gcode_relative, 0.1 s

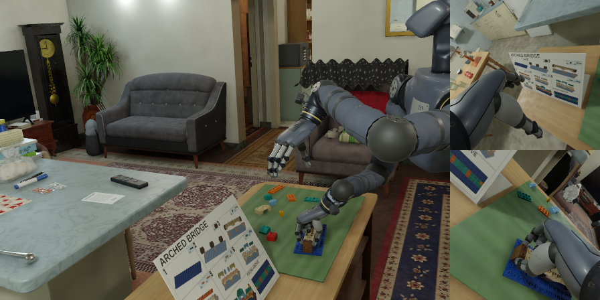R 461 -38 55, 5 -1 -100, 97 -25 5, 15, tips 15 25 124, 15 65 125, 7 45 62, -10 43 56, -22 42 51. L 531 162 395, 0 0 -100, -91 -42 0, 96, tips 15 12 123, 21 -106 124, 4 -106 125, -13 -107 122, -28 -104 102. Base. Camera 628 1285 792, 7 -96 -29, -100 -5 -6

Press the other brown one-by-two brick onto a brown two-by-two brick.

T1 G91 G1 X0.2 Y-0.6 Z-0.6 A0.0 B0.0 C0.0 S0.0
